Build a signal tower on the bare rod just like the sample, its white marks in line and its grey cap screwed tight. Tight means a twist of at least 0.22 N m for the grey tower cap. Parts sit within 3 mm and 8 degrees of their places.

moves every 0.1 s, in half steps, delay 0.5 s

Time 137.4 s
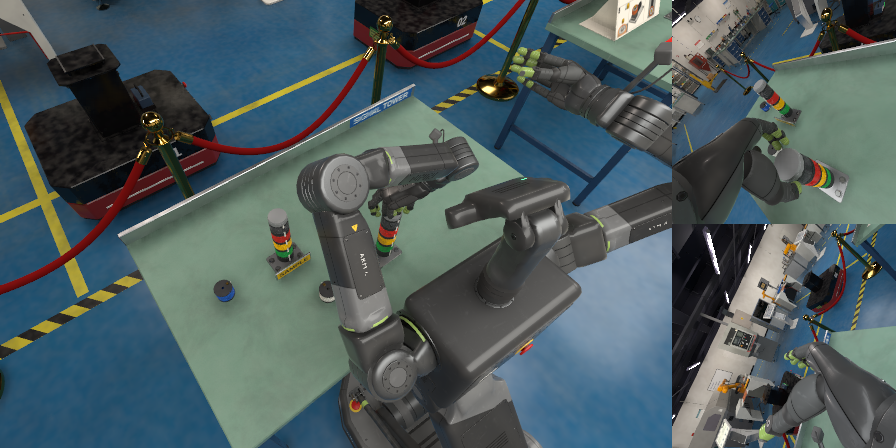C556 R588601414407493536533527591096t515488623i521606624m504606625r487607622l472604602e688640371 L535686389500600501600500510057t515489624i524418625m507417625r490460566l479461559e497617350

Lt500498500i500502500m500502500
Lt500493500i500507500m500507500
L498500499500502500500t500488500i500512500m500512500
L497500501500504500500t500498500i499501500m500501500
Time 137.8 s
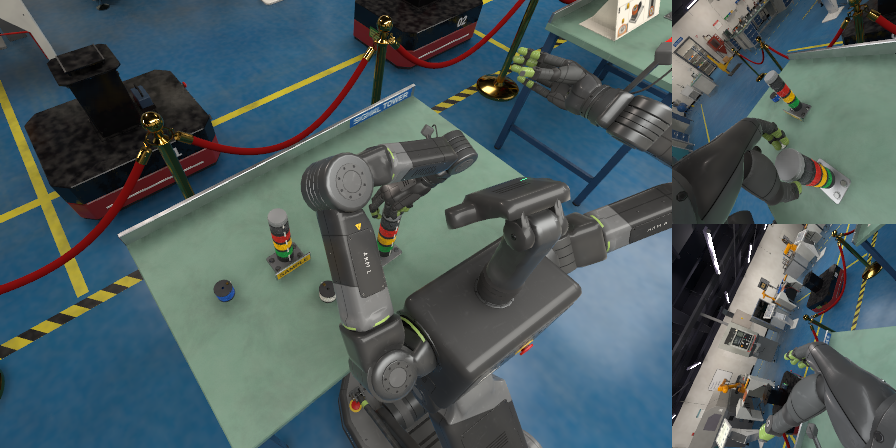C556 R588600413407493536533526591096t515488623i521606624m504606625r487607622l472604602e688640371 L535686389500600500598500521057t515489624i524418625m507417625r490460566l479461559e499617351

L496500500500506500500t501488498i499502499m499502499r500500499l500500499
L496500500500520500500t502472493i498509498m499509496r500500497l501500497
L496500499500540500500t503460487i498517496m499516494
L494498500500570500500t502462488r500500497l501499497
L494498500500596500500t502460486i499521495m500520494r500500497e457486468
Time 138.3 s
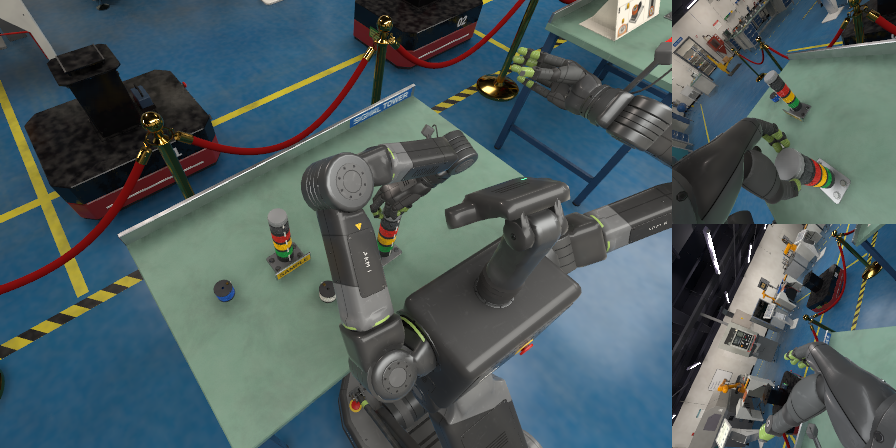C556 R588601413407493536533526591096t515488623i521606624m504606625r487607622l472604602e688640371 L535686389500600500598500520046t515485625i524424625m507424625r490460566l479461559e499617351

L494498500500612500500l500500498e442484456
L496498500500618500500r500500497l500500498
L496500500500618500500i498519496m500518495l500500498
L496500500500618500500t502462487i498518496m499517495r500499497l500499498
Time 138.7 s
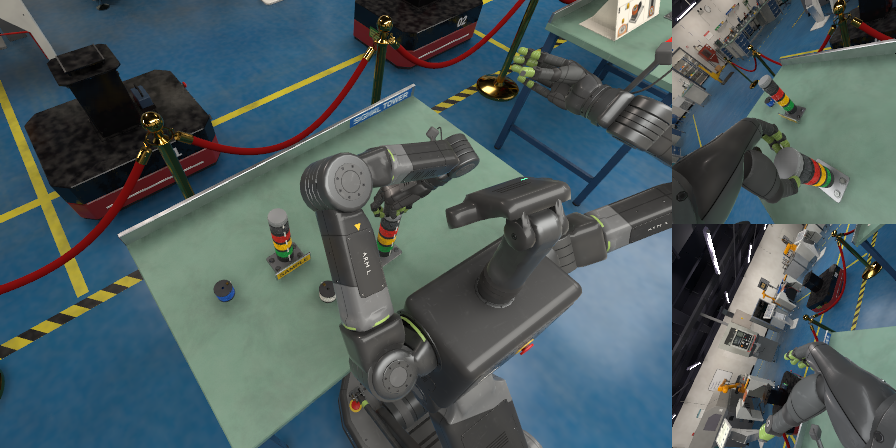C556 R588601413407493536533527591096t515488623i521606624m504606625r487607622l472604602e688640371 L536686389500600500600500508042t516482624i523425625m506425624r490460563l479461557e498617351

L496500500500616500500t501464488i498517496l500499498
L496500500500618500500t501466489i498516496m499516495r500499498
L496500500500618500500t500468490m500515495l500499499
L496500500500614500500t500469491i498515497m500514496r499499499l500499499
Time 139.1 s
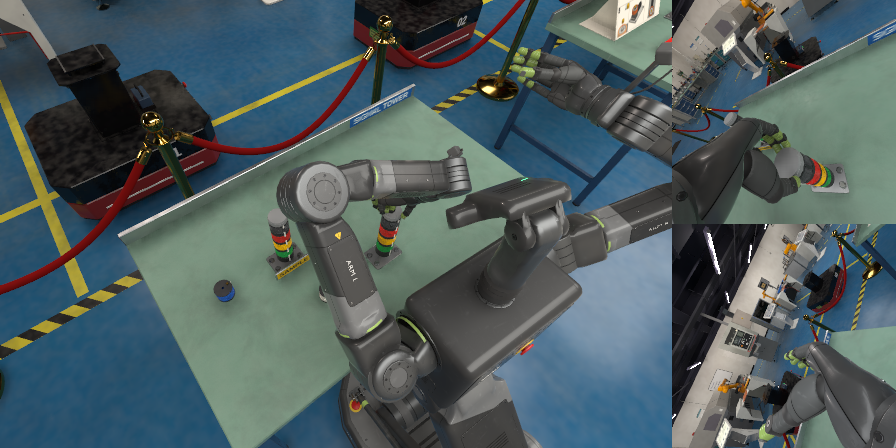C556 R588600413407493536533526591096t515488623i521606624m504606625r487607622l472604602e688640371 L536686389500600500583500444042t516482624i524426625m506425625r490460560l479460554e487616344

L497500501501610498500e435580470
L496500500501602498500r499499499
L496500500501602498500e472562495
L497500501500602500500
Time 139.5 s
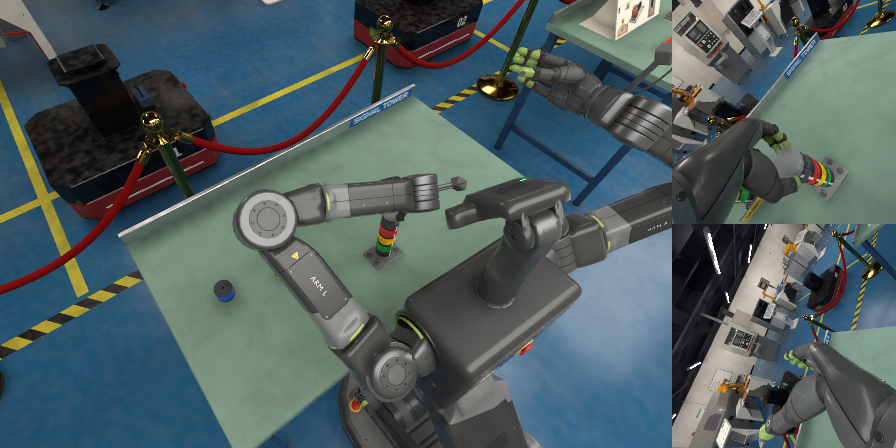C556 R588600413407493535533526591096t515488623i521606624m504606625r487607622l472604602e688640371 L536686389500600499520499402042t516482624i524426625m506425625r490459557l478459552e467626336

L497500501500606500500
L497500501498610499500
L496500500498616499500
L497500501498618499500e546548574
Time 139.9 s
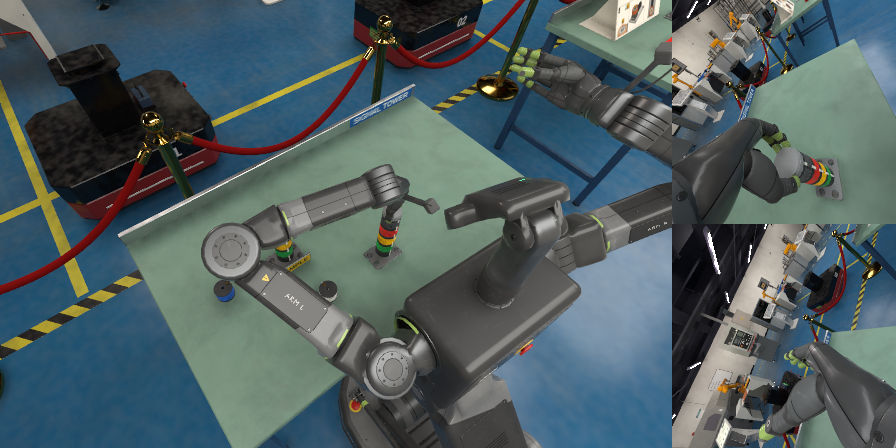C556 R588600413407493536533526591096t515488623i521606624m504606625r487607622l472604602e688640372 L536686389499600500450500413042t516482624i524425625m506425625r490458556l478458551e454641331

L498500499501614498500
L498500499500600500500
L498500499500580500500e552506553
L498500499497548501500
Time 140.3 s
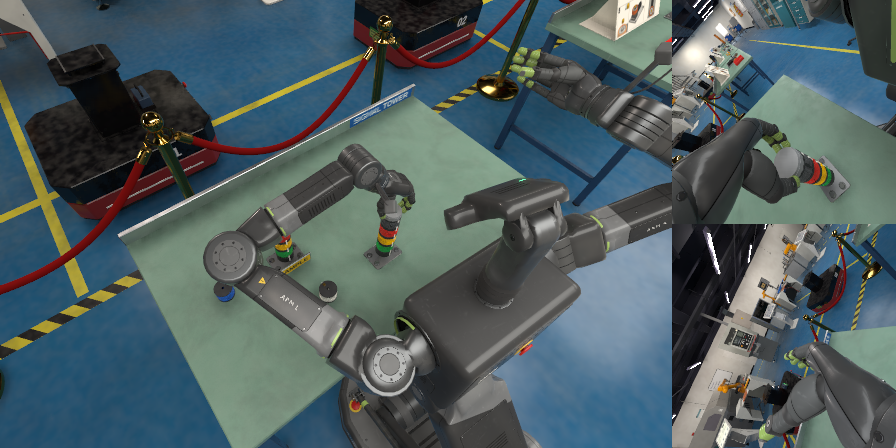C556 R588600413407493536533526591096t515488623i521606624m504606625r487607622l472604602e688641372 L536686389499600500407499464042t516482624i524425625m506425625r489458556l478458551e453654336

hold
L498500499500504500500
hold
Lt500470492r500499500
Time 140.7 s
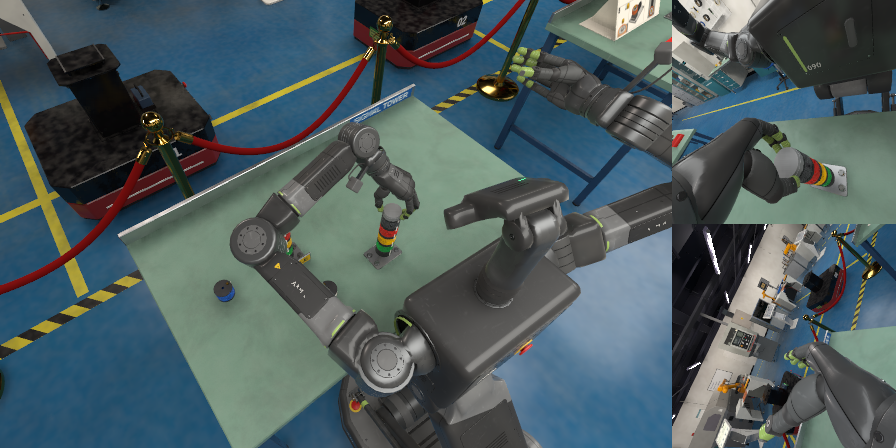C556 R588601413407493536533527591096t515488623i521606624m504606625r487607622l472604602e688641372 L536686389500600501406500535042t516482624i524425625m506425625r489458556l478458551e462662349

Lt500485498i499507499m500507499
L498500499500498500500t501500500i500499500m500501500r500501500
Lt500501500m500499500r500501500
L498500499500496500500t500501500i500498500m500498500
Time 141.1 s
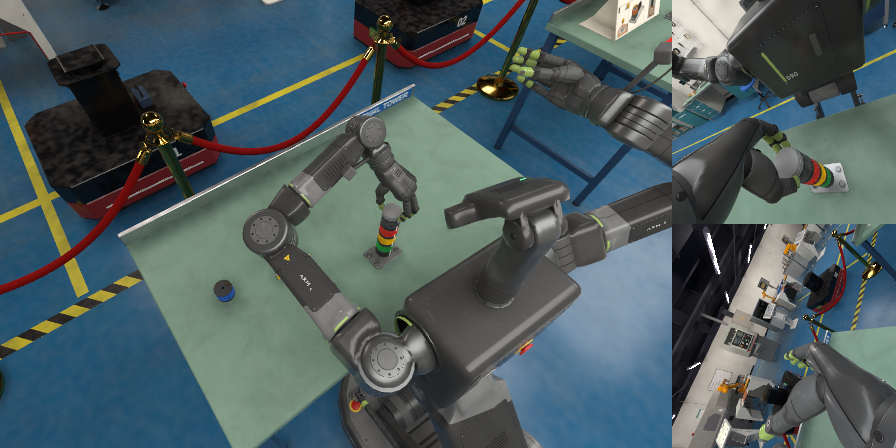C556 R588601413407493536533527591096t515488623i521606624m504606625r487607622l472604602e688640372 L536686389500600500416500554042t516482624i524425625m506425625r489458556l478458551e466661353

L498500499500484500500t500501500i500498500m500498500
L498500499500464500500t500502500i500497500m500497500
L498500499500436500500t500507499i500493500m500493500r500502502l500501501
L498498499500408500500t500505500i500495500m500495500r500501506l501502505e445480437
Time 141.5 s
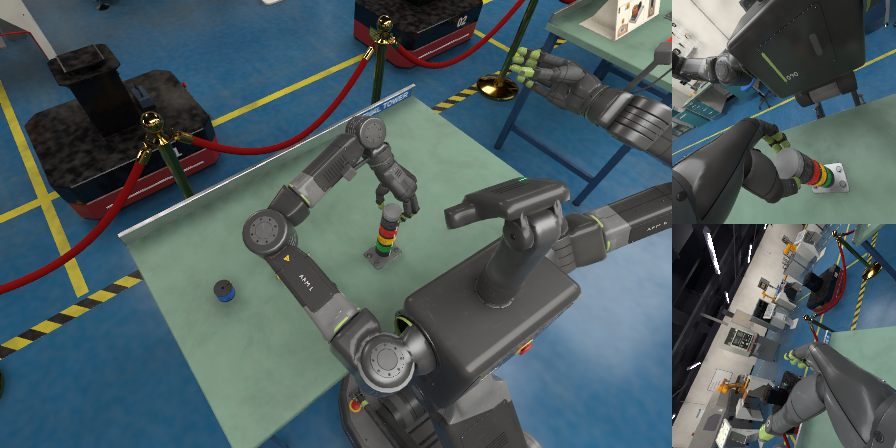C556 R588601413407493536533526591096t515488623i521606624m504606625r487607622l472604602e688640372 L536686389500600500415500553045t516484625i524424625m506424625r490458556l478458551e466661353

L496498499502390501500t500503500m500498500r500501506l500502504
L496496499502384501500t500499500l501502504
L498498499501386498500r500500502l501502503e465440432
L499498502501390498500r500500502e482418437
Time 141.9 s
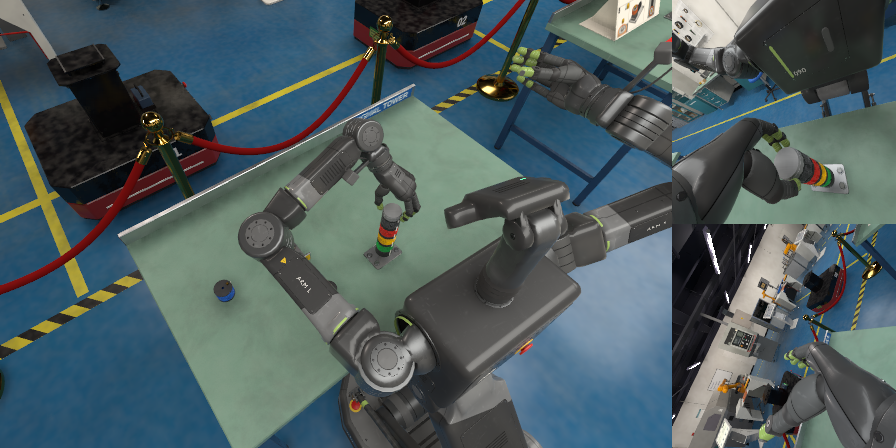C556 R588601414407493536533527591096t515488623i521606624m504606625r487607622l472604602e688640372 L536686389500600500408500540050t515486625i524421625m506421625r490458556l478458551e464661351

L499498502501392498500r500500502l500500502
L500496500503396499500r500500502e520402465
L498498499503398499500r500500502
L498498499501394498500l500499501
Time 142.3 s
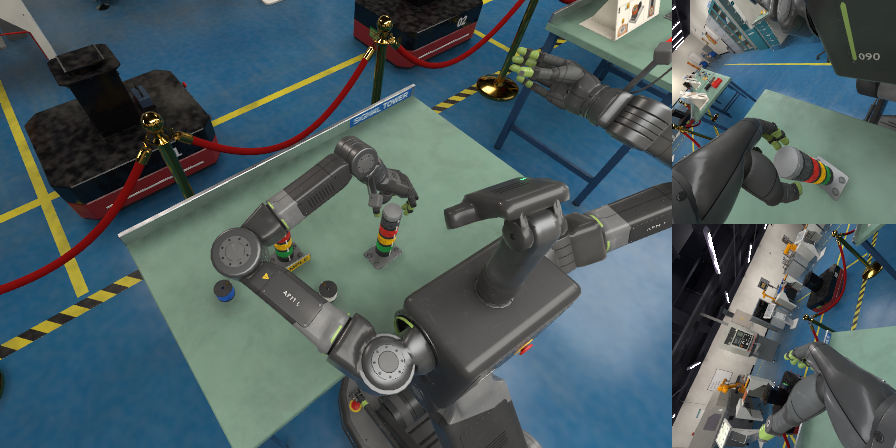C556 R588600413407493536533526591096t515488623i521606624m504606625r487607622l472604602e688640372 L535686389499600500404499471058t515490624i524417625m506417625r490460562l478461556e454656339

L497498501501390498500e572410520
L497498501500386500500
L497498501500382500500
L497500501500382500500e613432545
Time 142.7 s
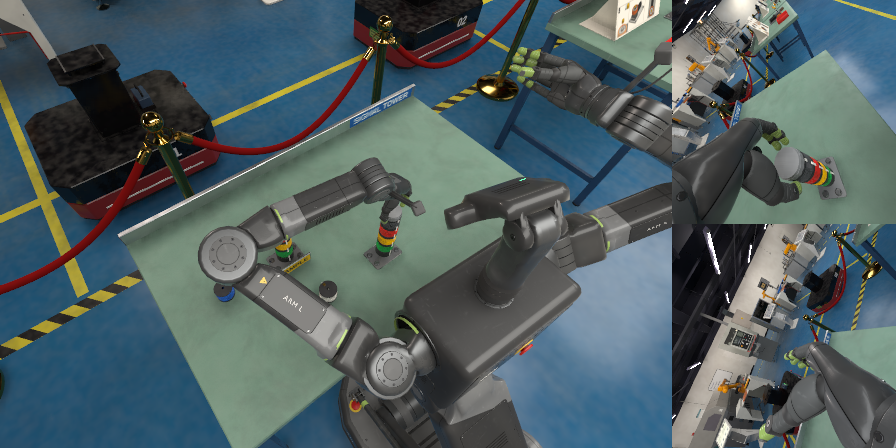C556 R588601413407493536533526591096t515488623i521606624m504606625r487607622l472604602e688641372 L536686389499600500446500416057t515489624i524417625m506417625r490460565l478462559e454640329

L496500500500382500500
L496500500500382500500
L496500499498380499500e605476544
L496500499498382499500e579508555
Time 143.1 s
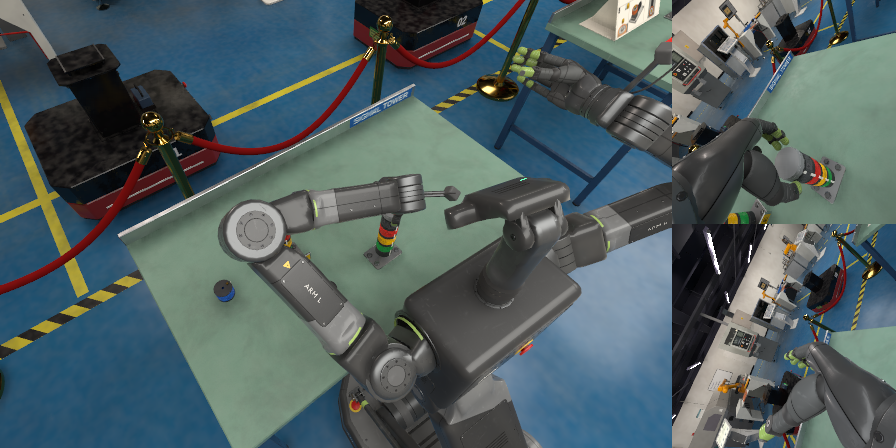C556 R588600413407493536533526591096t515488623i521606624m504606625r487607622l472604602e688640372 L536686389500600500515500401057t515489624i524417625m506417625r490460566l478461559e465623331

L497498497498386499500e546544568
L499500497498400499500e524556565
L496500499498420499500
L496500500498452499500
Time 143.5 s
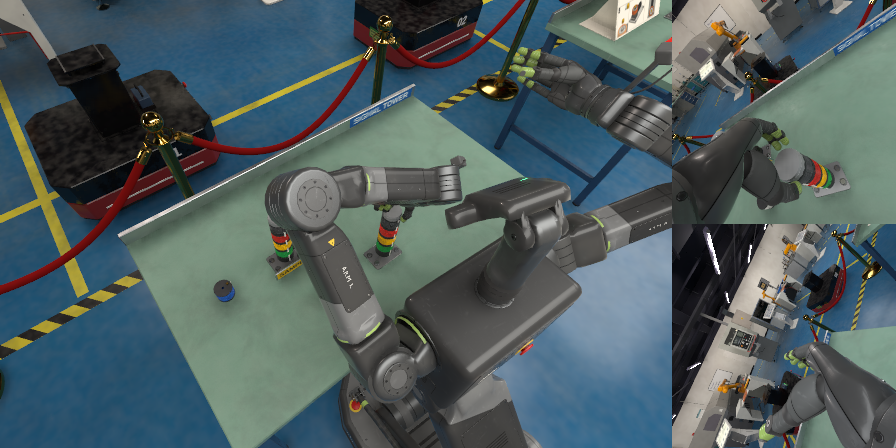C556 R588600413407493536533527591096t515488623i521606624m504606625r487607622l472604602e688640371 L535686389500600501580500440057t515489624i524417625m506417625r490460566l478461559e486612339

L498500499
hold
hold
L498500499500500500500
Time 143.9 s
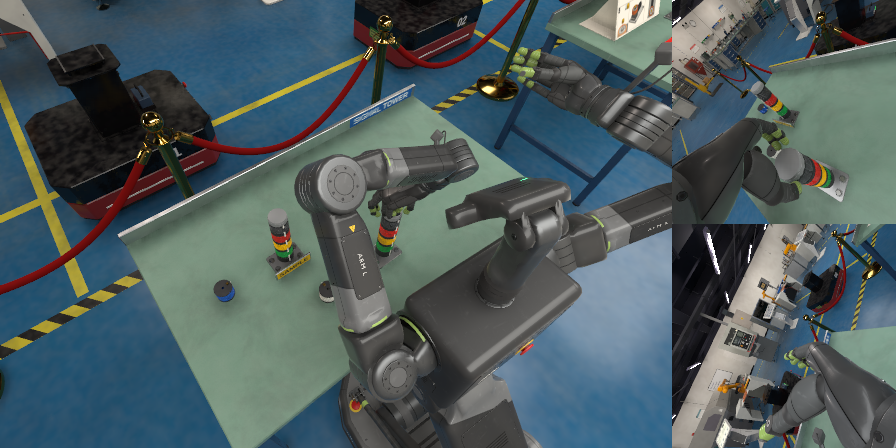C556 R588601413407493536533527591096t515488623i521606624m504606625r487607622l472604602e688640371 L535686389500600501600500506057t515489624i524417625m506417625r490460566l478461559e496617350

hold
hold
L496498500500502500500t500494500i500506500m500506500
Lt500488500i500511500m500511500
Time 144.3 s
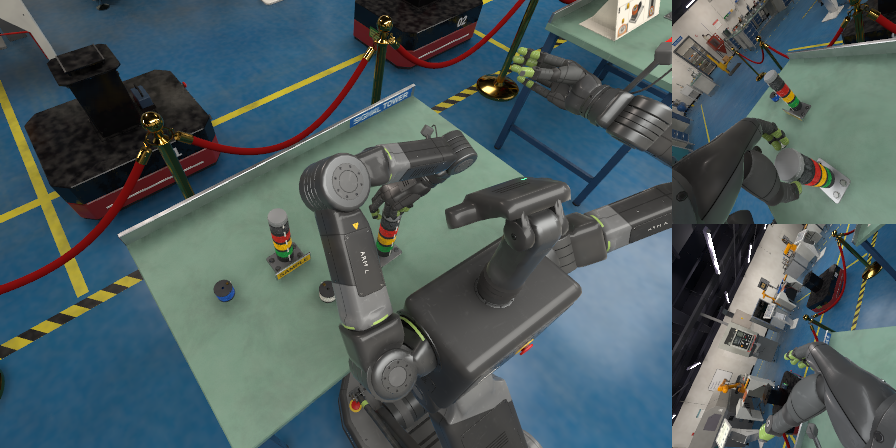C556 R588600413407493536533526591096t515488623i521606624m504606625r487607622l472604602e688640371 L535686389500600500598500521057t515489624i524417625m506417625r490460566l478461559e498619352

L496500500500504500500t500488500i500512500m500511500
L496500500500506500500t500492499i499501500m500501499r500500499l501500499
L496500500500520500500t501477495i499506498m500506497r500500497l501500498
L496500500500540500500t503462488i498513496m500513494l501500497
L496500500500564500500t503461487i498516496m500515494r500500497
L494498500500586500500t503459486i498520495m500519494r500500497l501500498e466486471
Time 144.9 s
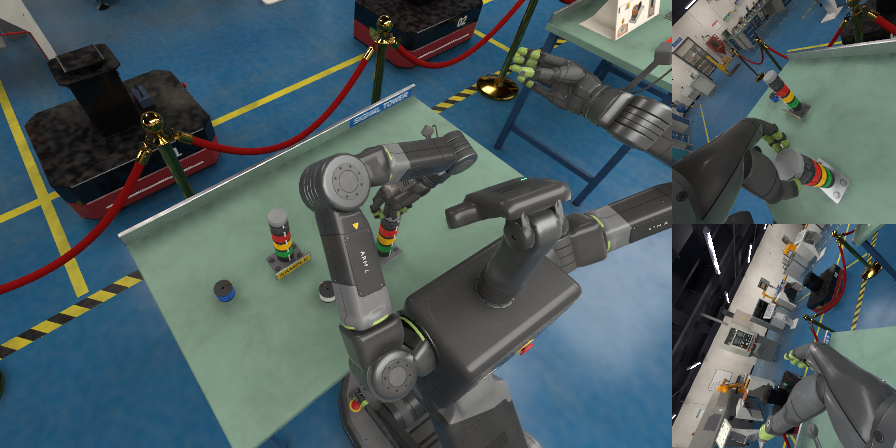C556 R588601413407493536533526591096t515488623i521606624m504606625r487607622l472604602e688640371 L535686389500600500598500520045t515485625i524425625m506425626r490460566l478461559e498619352

L494498500500596500500r500500497l501500498e458478460
L494498500500600500500r500500497l500500498
L496500500500600500500t502459486i498519496r500500497l500500498
L495500502500598500500t501461487i498518496m499517494l500500498
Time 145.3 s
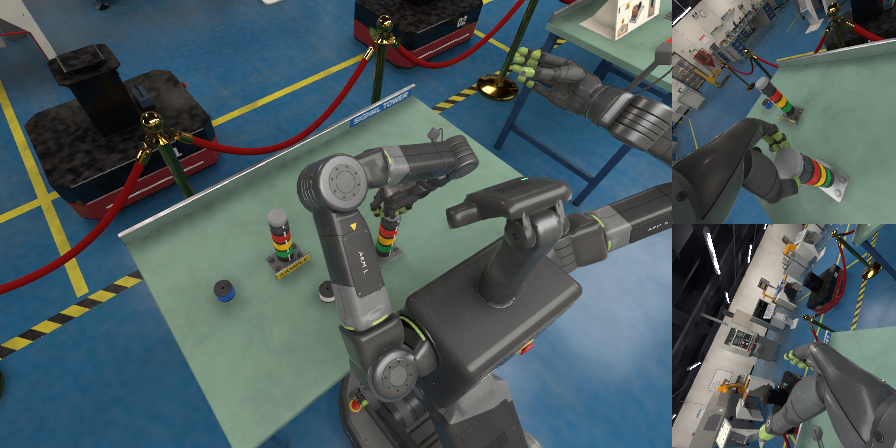C556 R588601413407493536533527591096t515488623i521606624m504606625r487607622l472604602e688640371 L536686389500600500600500503042t516482624i523425625m506425624r490460563l479461557e497619352

L495500502502586501500t501463488i498517496m499517495r500499498l500499498
L495500502502570501500t500465489i498516496m499516495r500499498
L496500500502542501500t500466490i499515497m500515496l500499499
Lr500499499l500499499
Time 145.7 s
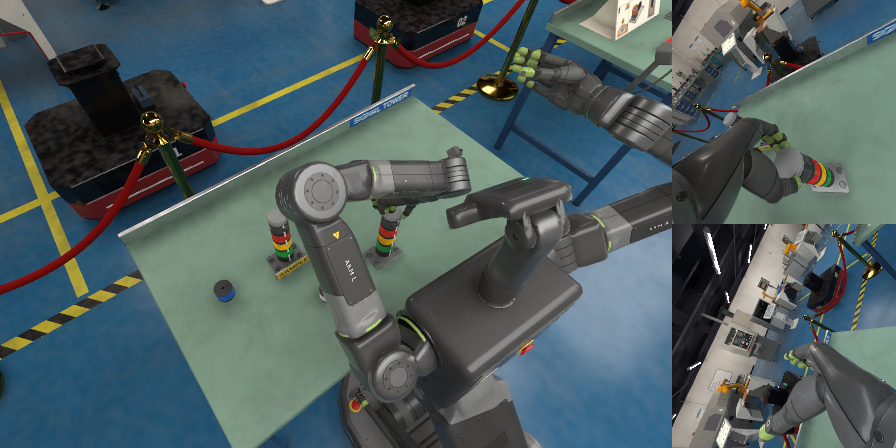C556 R588600413407493536533526591096t515488623i521606624m504606625r487607622l472604602e688640371 L536686389500600500583500445042t517482624i524426625m506426625r490460560l479461554e488616345

Lt499467491m500514496
L495500502t499468491i498514497r500499499l500499499
Lt500469492r499499499
L493500501500506500500t500470492r499499499
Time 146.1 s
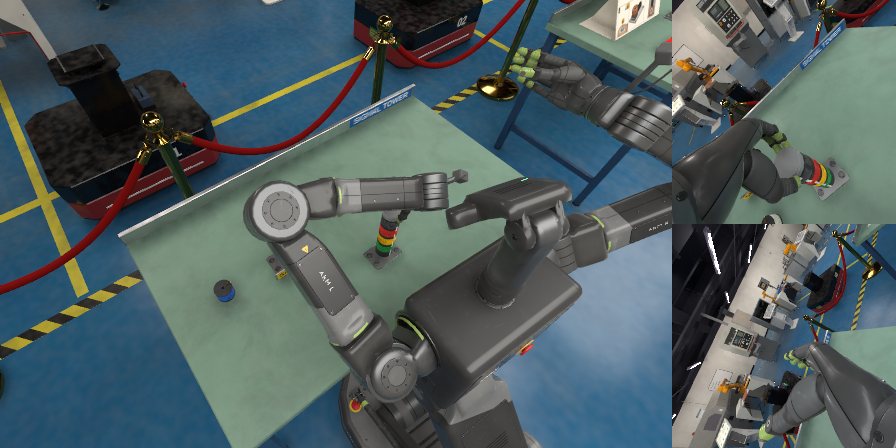C556 R588600413407493536533526591096t515488623i521606624m504606625r487607622l472604602e688640371 L536686389500600500544500410042t517483624i523426625m506426625r490459557l479460552e474622340

L493500501500516500500r500499499
L495500502500526500500t500469491
L495500502500532500500t500467490i498515496r500499500
L495500502500532500500m500515495
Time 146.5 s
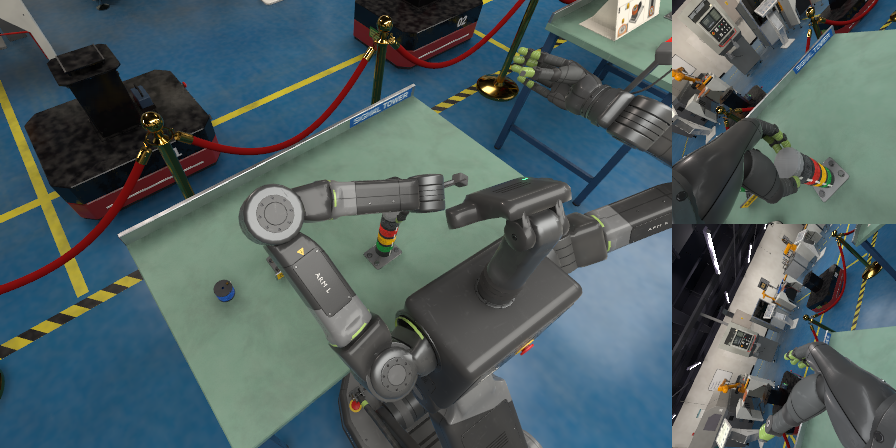C556 R588600413407493536533526591096t515488623i521606624m504606625r487607622l472604602e688640372 L536686389500600501540500409042t516482624i524426625m506425625r490458556l478458551e472623339

L495500502500532500500t501466490m500516495
L495500502500532500500t501465490i498516497
L495500502500532500500t501465489
L495500502500532500500
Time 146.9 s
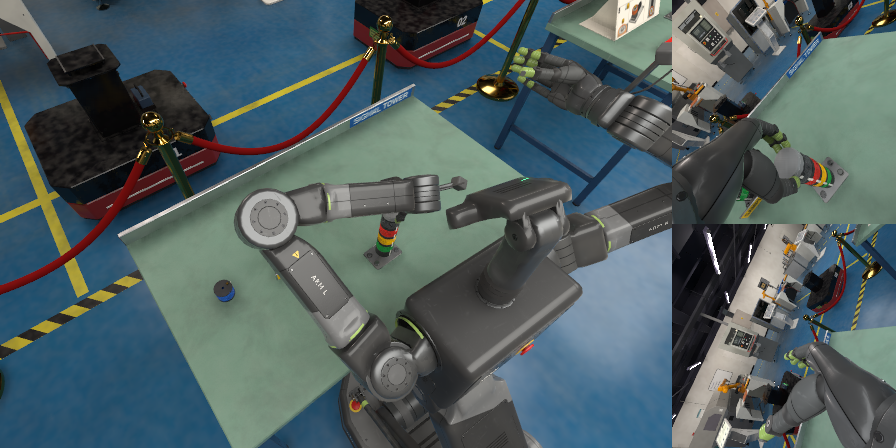C556 R588600413407493536533526591096t515488623i521606624m504606625r487607622l472604602e688640371 L536686389500600500530500405042t516483624i524426625m506425625r490457556l478458551e470625338

L495500502500532500500
L495500502500536500500
L495500502500544500500t500466490i499515496
L495500502500550500500
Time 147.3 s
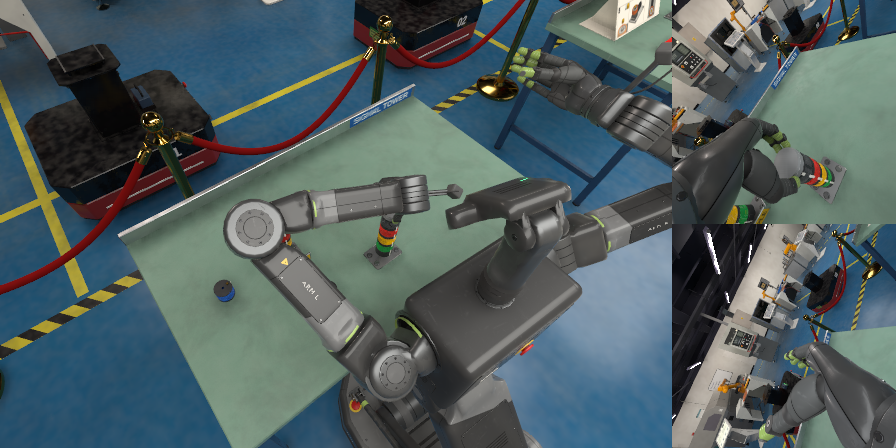C556 R588600413407493536533526591096t515488623i521606624m504606625r487607622l472604602e688640372 L536686389500600500509500400042t516483624i524426625m507425625r490457556l478458551e464629336

L495500502501554498500
L495500502501554498500t500467490m499515495
L495500502500554500500
L495500502500554500500
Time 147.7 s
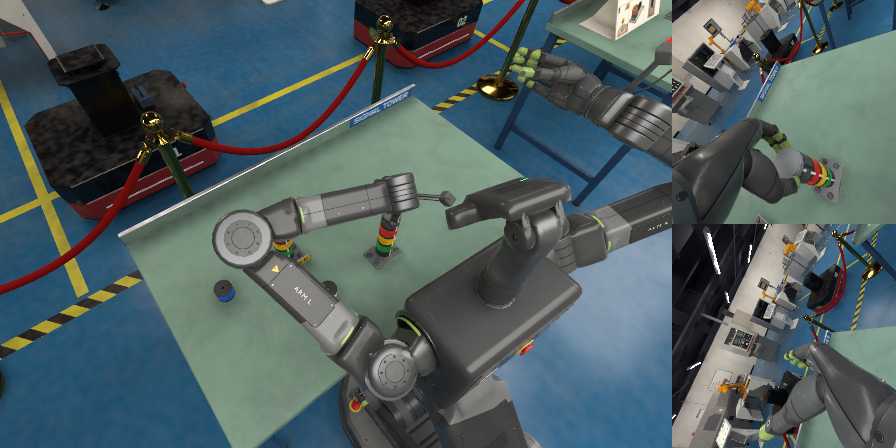C556 R588600413407493536533526591096t515488623i521606624m504606625r487607622l472604602e688640372 L536686389499600500487500401042t516482624i524426625m507425625r490457556l478458551e460633334

L496500500500554500500
L495500502501548498500e492532503
L495498502501536498500
L497498503500524500500
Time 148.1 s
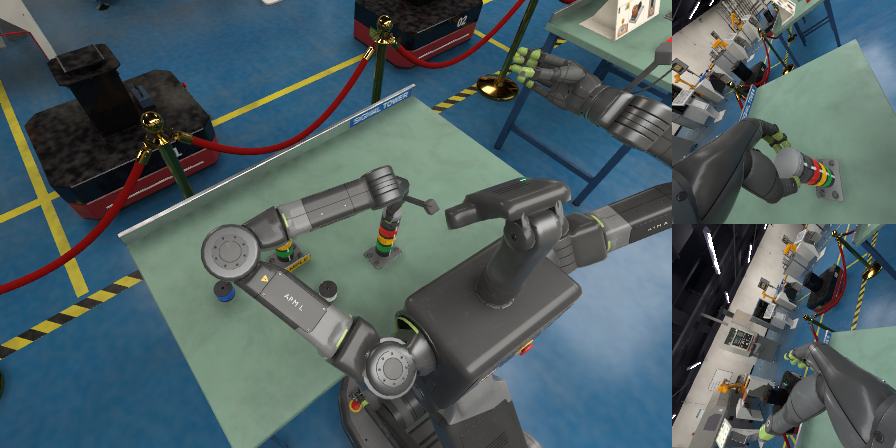C556 R588600413407493536533526591096t515488623i521606624m504606625r487607622l472604602e688640372 L536686389500600500454500411042t516482624i525426625m506425625r490457556l478458551e454641331

L497498501500520500500t499466490i498516497m500516495
L497500501500518500500
L497500501500518500500
L497498501500516500500
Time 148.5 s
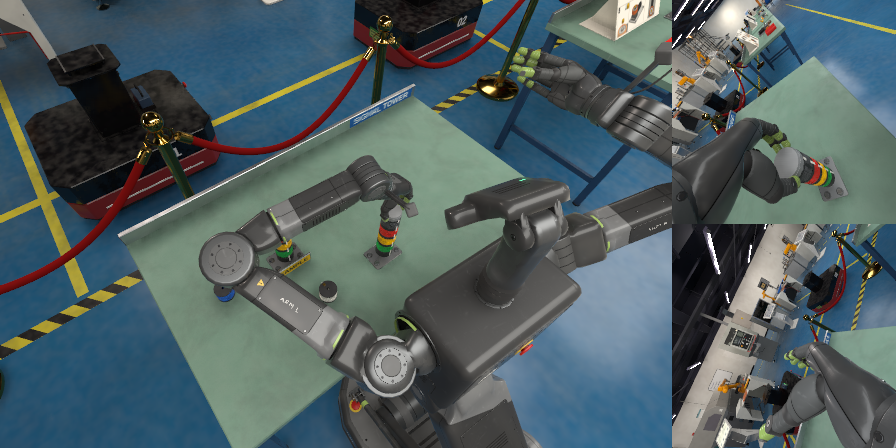C556 R588601413407493536533527591096t515488623i521606624m504606625r487607622l472604602e688640372 L536686389500600500428500430042t516482624i524426625m506425625r490457556l478458551e452648332

hold
hold
hold
L498500499500500500500
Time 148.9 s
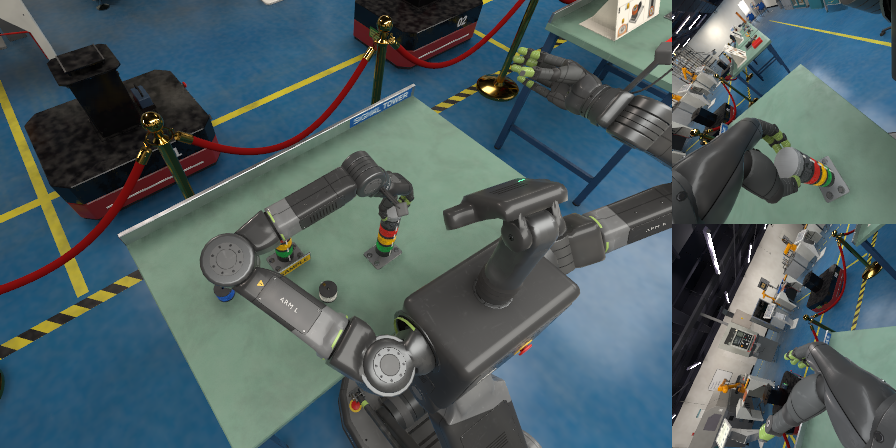C556 R588600413407493536533526591096t515488623i521606624m504606625r487607622l472604602e688641371 L536686389500600500420500440042t517482624i524425625m506425625r490457556l478458551e452651333

hold
hold
hold
Lt498467490m500515495
L497498501500504500500
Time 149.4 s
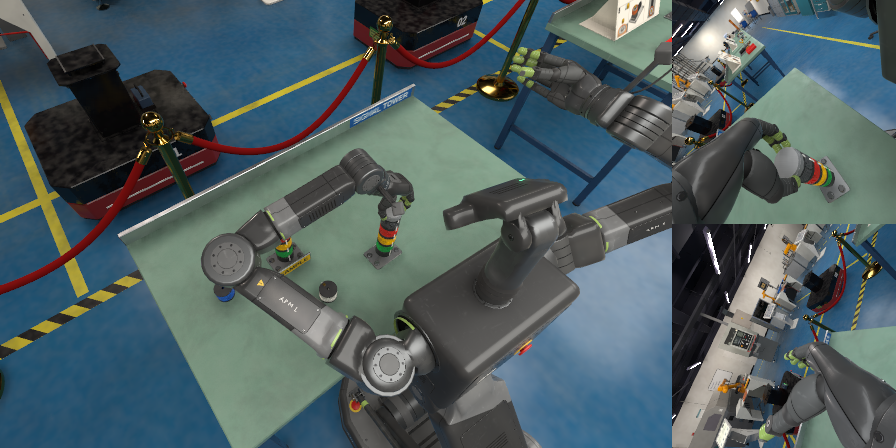C556 R588600413407493536533526591096t515488623i521606624m504606625r487607622l472604602e688641371 L536686389500600500417500444042t517482624i524425625m506425625r490457556l478458551e452652333

L497498501500512500500
L498498499500524500500
L498498499500532500500
L498498499500534500500
L498498499500532500500
L498498499500532500500
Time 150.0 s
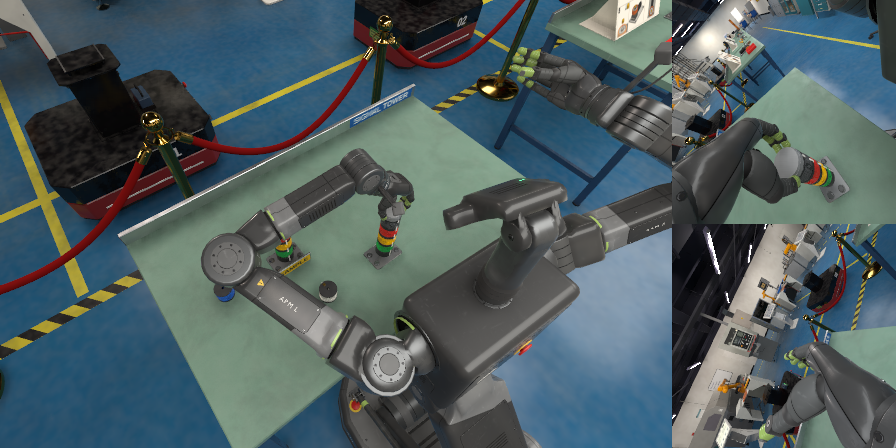C556 R588600413407493536533526591096t515488623i521606624m504606625r487607622l472604602e688641371 L536686389500600500417500444042t517482624i524425625m506425625r490457556l478458551e452652333

L498498499500532500500
L498498499500534500500
L498498499500534500500
L498498499500532500500e513510520
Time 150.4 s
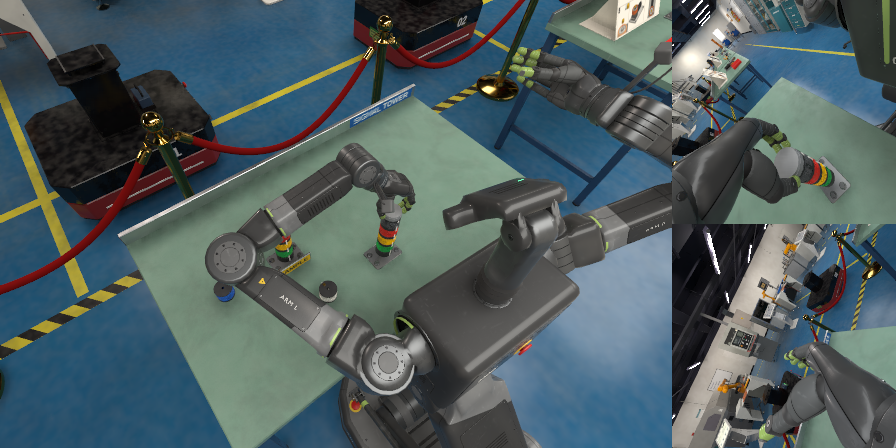C556 R588601413407493536533527591096t515488623i521606624m504606625r487607622l472604602e688641371 L536686389500600501408500461042t516482624i524425625m506425625r490457556l478458551e452655336

L498498499500496500500
L498498499500484500500t496467490
hold
hold
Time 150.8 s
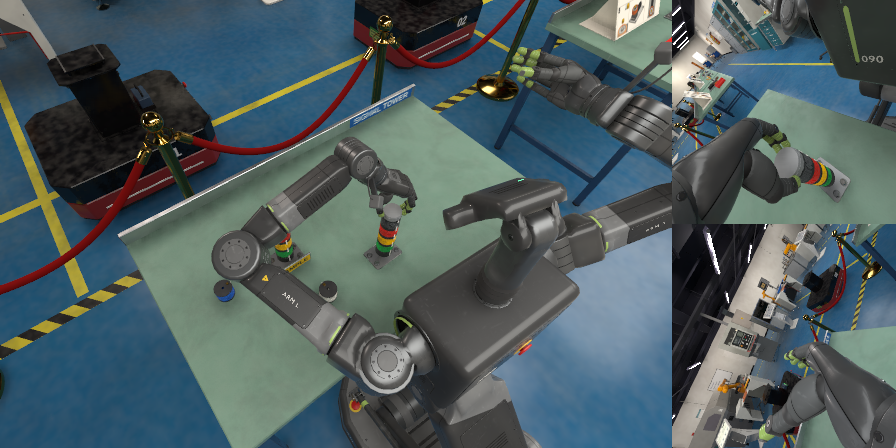C556 R588601413407493536533527591096t515488623i521606624m504606625r487607622l472604602e688641371 L536686389500600501402500481042t517482624i524425625m506425625r490457556l478458551e454659339

hold
L497498501500512500500
L498498499500524500500
L498498499500532500500
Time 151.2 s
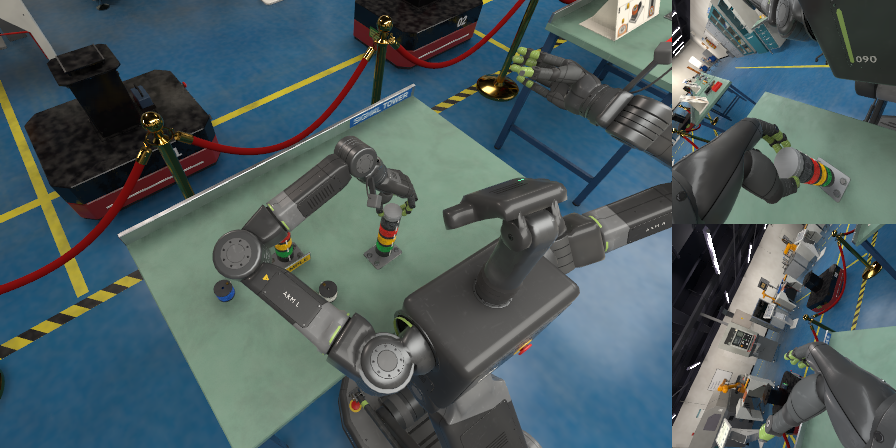C556 R588600413407493536533526591096t515488623i521606624m504606625r487607622l472604602e688641371 L536686389500600501402500481042t515482624i524426625m506425625r490457556l478458551e454659340

L498498499500534500500
L498498499500526500500
L498498499500518500500
L499498497500514500500
L498498499500514500500
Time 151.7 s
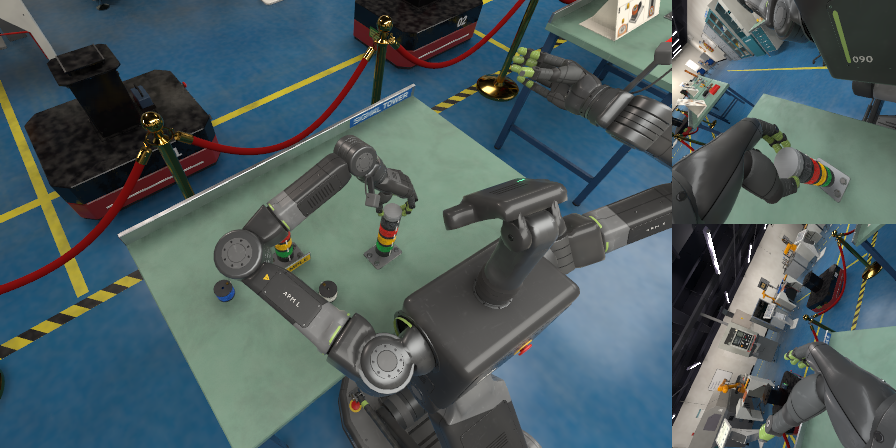C556 R588600413407493536533526591096t515488623i521606624m504606625r487607622l472604602e688641371 L536686389500600501401500487042t516482624i524425625m506425625r490457556l478458551e455660341

L498498499500498500500
hold
hold
hold
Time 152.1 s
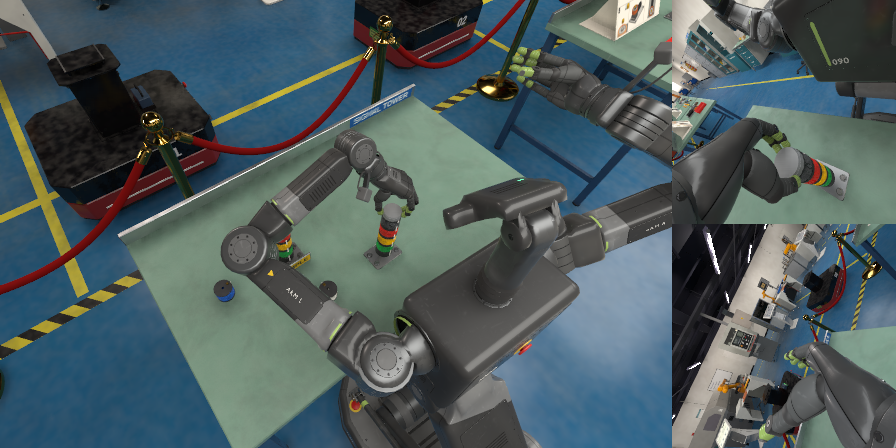C556 R588601413407493536533527591096t515488623i521606624m504606625r487607622l472604602e688641371 L536686389500600501400500503042t517482624i524425625m506425625r490457556l478458551e457662344

hold
L498498499500512500500
L498498499500522500500
L498498499500528500500
